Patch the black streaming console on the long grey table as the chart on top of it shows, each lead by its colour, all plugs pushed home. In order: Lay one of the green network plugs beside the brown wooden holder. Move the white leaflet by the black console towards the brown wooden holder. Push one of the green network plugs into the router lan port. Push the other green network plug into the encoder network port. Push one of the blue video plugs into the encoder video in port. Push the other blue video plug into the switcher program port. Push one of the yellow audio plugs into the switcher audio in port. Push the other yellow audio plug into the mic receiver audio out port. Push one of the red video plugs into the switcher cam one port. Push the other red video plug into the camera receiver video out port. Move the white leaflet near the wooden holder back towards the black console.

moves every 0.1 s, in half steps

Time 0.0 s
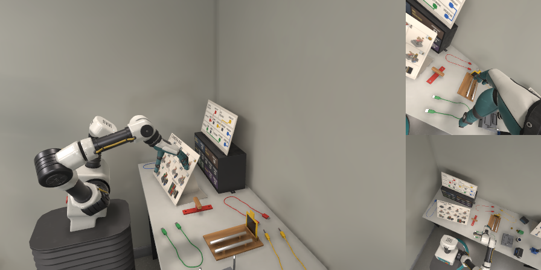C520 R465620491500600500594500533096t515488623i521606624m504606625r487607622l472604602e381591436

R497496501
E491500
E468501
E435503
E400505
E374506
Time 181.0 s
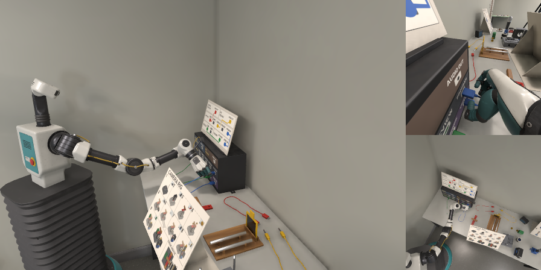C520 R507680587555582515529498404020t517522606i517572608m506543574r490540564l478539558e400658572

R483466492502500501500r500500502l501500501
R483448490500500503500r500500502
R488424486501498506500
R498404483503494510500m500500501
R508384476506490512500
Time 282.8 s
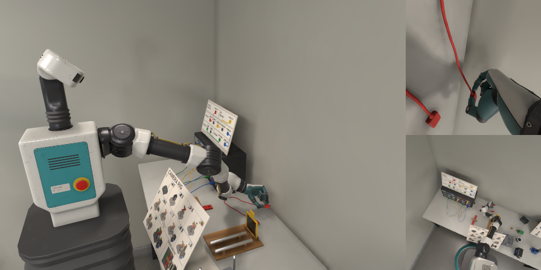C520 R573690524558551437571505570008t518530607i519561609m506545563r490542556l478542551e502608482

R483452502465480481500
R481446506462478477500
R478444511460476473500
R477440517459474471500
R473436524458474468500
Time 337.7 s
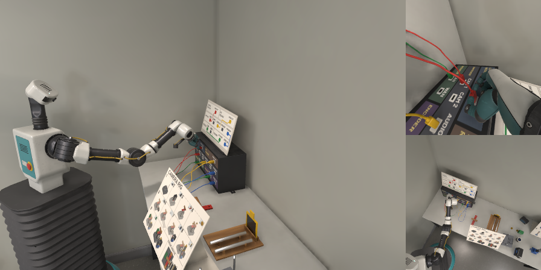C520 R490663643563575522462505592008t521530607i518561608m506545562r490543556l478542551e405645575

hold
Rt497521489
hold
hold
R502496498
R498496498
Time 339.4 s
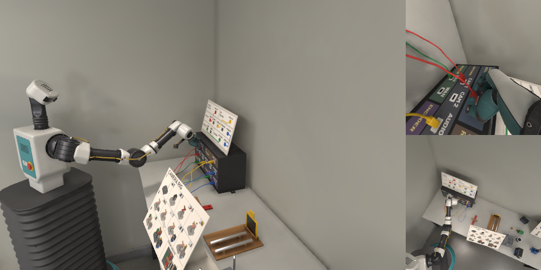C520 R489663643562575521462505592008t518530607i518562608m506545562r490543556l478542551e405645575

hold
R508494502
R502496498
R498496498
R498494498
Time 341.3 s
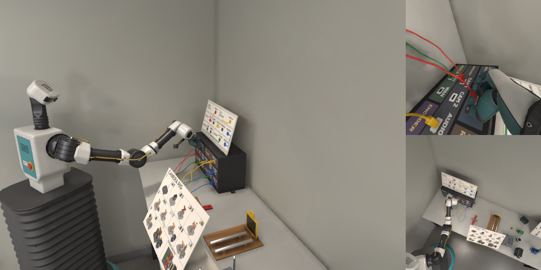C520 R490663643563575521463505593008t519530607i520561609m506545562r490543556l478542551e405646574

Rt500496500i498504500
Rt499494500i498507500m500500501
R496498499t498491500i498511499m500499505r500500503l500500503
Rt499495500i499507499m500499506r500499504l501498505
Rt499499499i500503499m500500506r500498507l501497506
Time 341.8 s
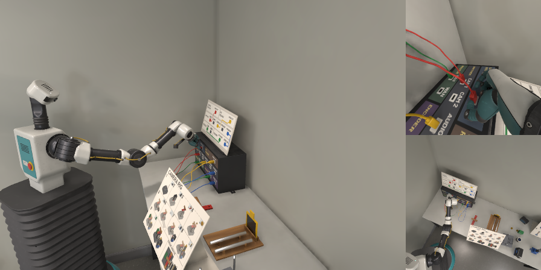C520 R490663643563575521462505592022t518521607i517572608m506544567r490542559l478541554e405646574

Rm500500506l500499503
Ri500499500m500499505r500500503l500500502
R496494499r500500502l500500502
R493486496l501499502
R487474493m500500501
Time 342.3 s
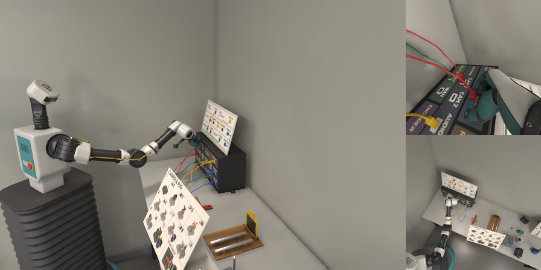C520 R489662643563575521462505592020t517522606i517571608m506543573r490541565l478539559e405646574

R482458488504504503500r500499501
R479442481509510504500
R479426473517516508500
R480416467522520511500
R481412465527522516500
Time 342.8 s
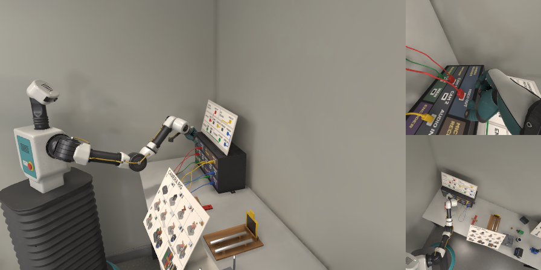C520 R485647638561576523472494596020t517522606i517571608m506543574r490540566l479539559e406650569

R481412465529522516500
R474412466531522517500
R468416469531520519500
R461424470530516521500
R459440469526514522500
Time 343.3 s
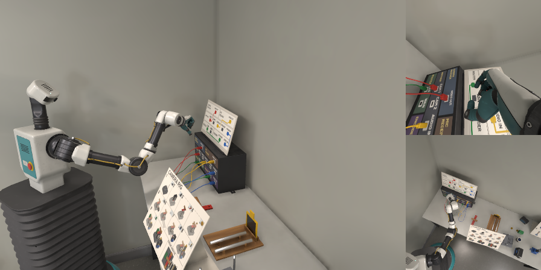C520 R478627630554577533493465593020t517522606i517571608m506543574r490540566l479539559e410651558

R464468466521518525500
R473494462515522528500
R482524458508526530500
R489544455504528531500
R491554453501530533500
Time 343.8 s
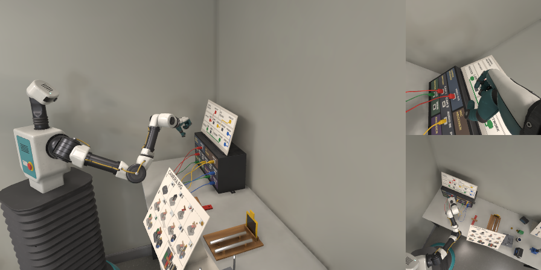C520 R472628620541585533521456587020t517522606i517571608m506543574r490540566l479539559e411655543

R493552454501530533500
R490548457502532531500
R486546458502532529500
R483542462503532527500
R481540461503532525500
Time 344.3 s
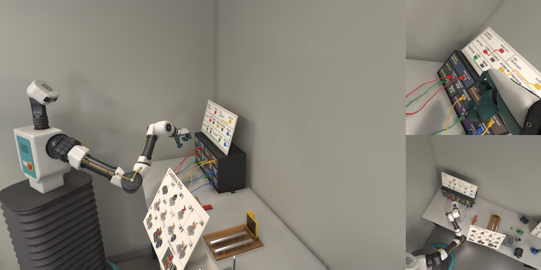C520 R469642609525593526555464575020t517522606i517571608m506543574r490540566l479539559e410658527

R481538465505530524500
R480534467506530522500
R478534469504530521500
R475532472504530521500
R476528479505526517500
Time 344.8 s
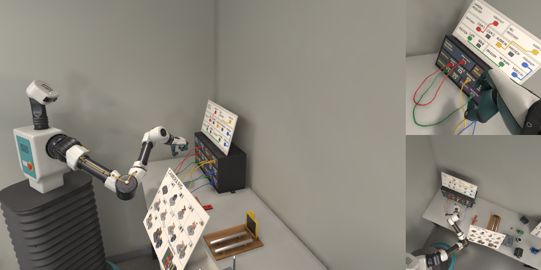C520 R464652600513596525579475556020t517522606i517571608m506543574r490540566l479539559e408655512

R479520483505522513500
R484514489502516511500
R489508494501510506500
R494502499
hold
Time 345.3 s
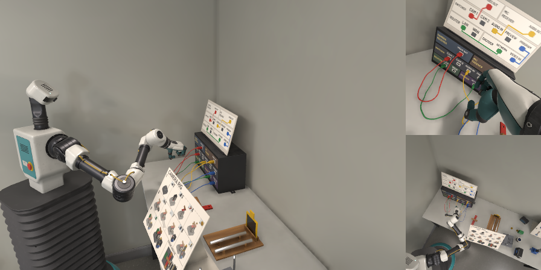C520 R461657597509596526587480544020t517522606i517571608m506543574r490540566l479539559e408652507

hold
hold
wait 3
R497496504
hold
hold
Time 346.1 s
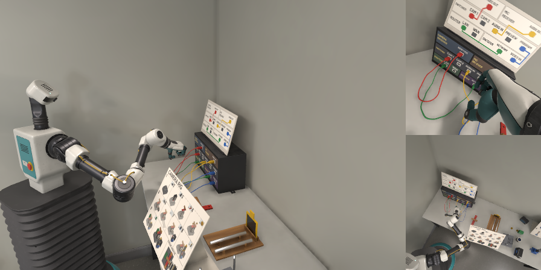C520 R461657597509596526587480544020t517522606i517571608m506543574r490540566l479539559e407653507

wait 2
R498488500e500490498
R498472500e498482502
R498456502e494472507
R498446502e494468511
R496440501e495464513
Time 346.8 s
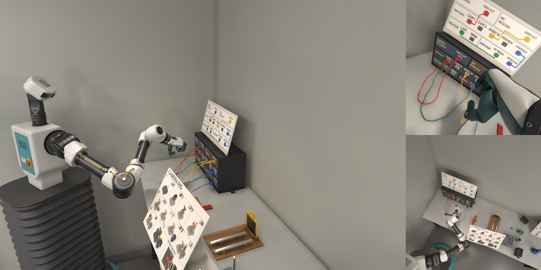C520 R461649597509596526587480544020t517522606i517571608m506543574r490540566l479539559e407649510

R498444502e496464511
R498448502e494462509
R498454502e494462507
R498454502e495462503
R498454502e495462503
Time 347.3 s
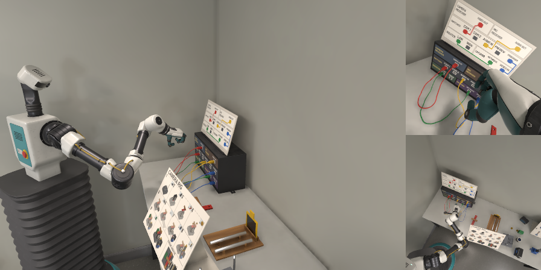C520 R461636597509596526587480544020t517522606i517571608m506543574r490540566l479539559e406640513

R497458504e496462501
R498458502e496458499
R498456502e496456499
R498456502e498456500
R497458504e498458498
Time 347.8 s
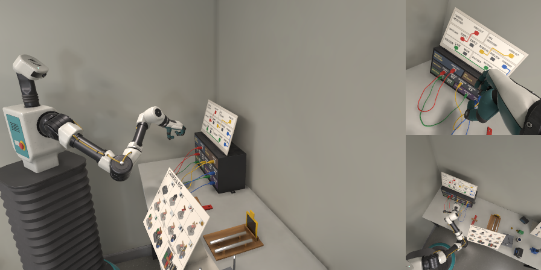C520 R461627597509596526587480544020t517522606i517571608m506543574r490540566l479539559e405630515

R498468502e495460493
R498484502
hold
hold
hold
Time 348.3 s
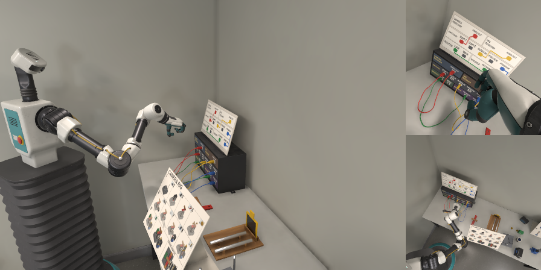C520 R461622597509596525587480544020t517522606i517571608m506543574r490540566l479539559e404626514

hold
hold
B499499500
B498497501
B496495502
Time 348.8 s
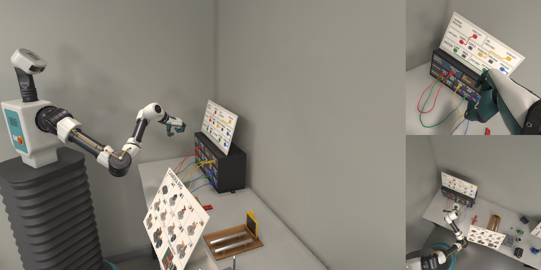C520 R461622597509596526587480545020t517522606i517571608m506543574r490540566l479539559e404626514

B494493502
B492491503
B490489504
B488486505
B486484505
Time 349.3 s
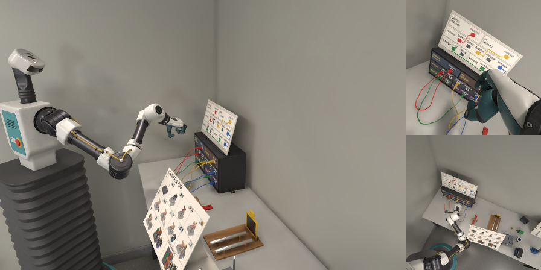C520 R463622592509596526587480546020t517522606i517571608m506543574r490540566l479539559e406626509

B484482506
B483481506
B482479507
B480477508
B478475509
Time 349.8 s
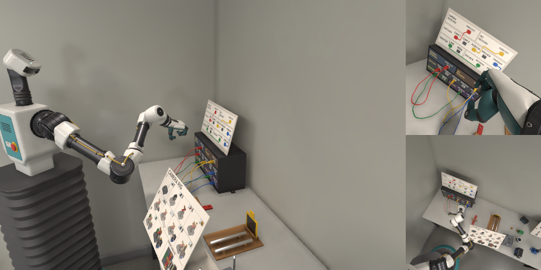C520 R465622583508596526586480548020t517522606i517571608m506543574r490540566l479539559e411626498

B476473509
B475471509
B475470510
B474469510
B472468511
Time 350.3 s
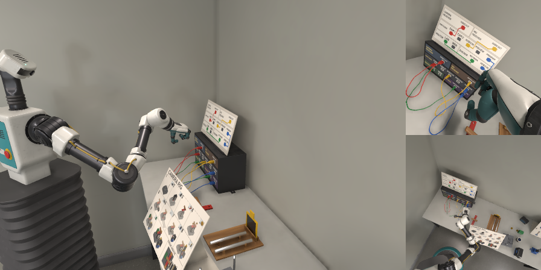C520 R470622569507596526584480551020t517522606i517571608m506543574r490540566l479539559e418626483

B471467511
B470466512
B469465512
B469464512
B469463512
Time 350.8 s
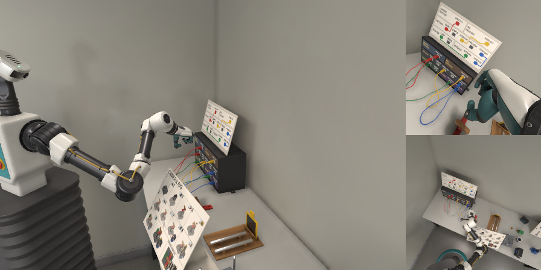C520 R475622553506596527582480554020t517522606i517571608m506543574r490540566l479539559e427626466

B469463512
B468463512
B468463512
B468463513
B468463513
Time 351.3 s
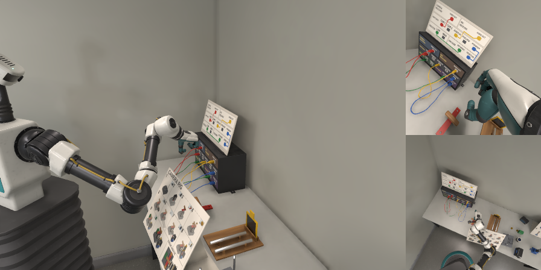C520 R482622537505596527579480558020t517522606i517571608m506543574r490540566l479539559e438626448

B468464512
R497496503 B468463512
B470464512
B470465512
B470466511
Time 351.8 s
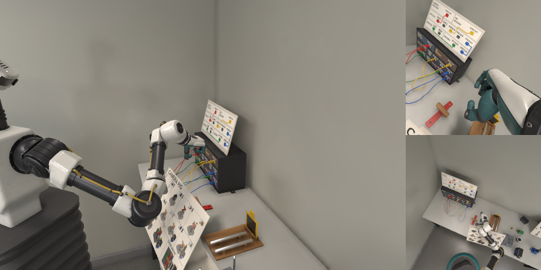C520 R489622521504596527576480561020t517522606i517571608m506543574r490540566l479539559e449626430

B471467511
B473468511
B473469511
B474470510
B476472509
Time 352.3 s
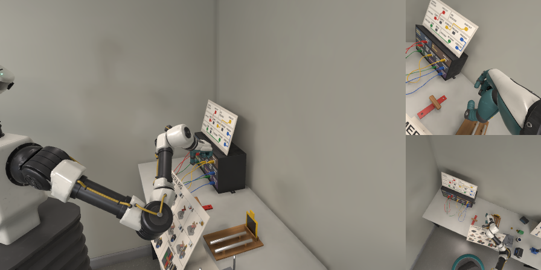C520 R496622508503596527574480564020t517522606i517571608m506543574r490540566l479539559e460626415

B477473509
B478475508
B480477508
B481478507
B483480507
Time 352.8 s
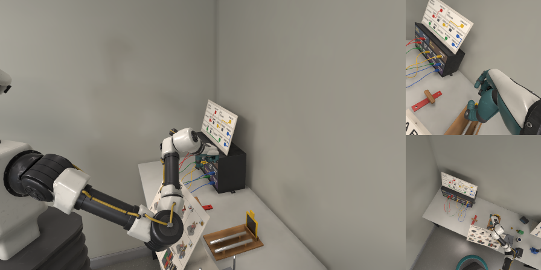C520 R502622498502596527572480566020t517522606i517571608m506543574r490540566l479539559e468626404

B485483506
B487485505
B488487504
B490489504
B492491503
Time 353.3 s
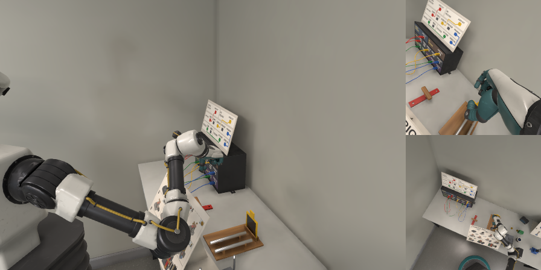C520 R505622492501596527571480567020t517522606i517571608m506543574r490540566l479539559e473626397

B494493502
B496495502
hold
hold
hold
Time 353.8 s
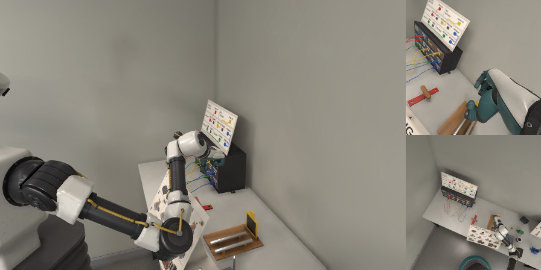C520 R506622491501596527571480568020t517522606i517571608m506543574r490540566l479539559e475626395

hold
hold
hold
hold
Rt500497505i499504507m500500505r500500502
